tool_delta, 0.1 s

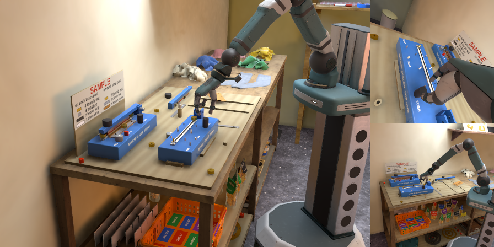R 82 564 1541, 0 100 -1, -93 0 -36, 21, tips 15 21 124, 15 72 125, 7 43 74. Base. Camera 701, 0 37 93, 100 -1 0

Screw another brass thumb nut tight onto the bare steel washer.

R496530493500500501501t500500500i500499500m500500500 B500500500
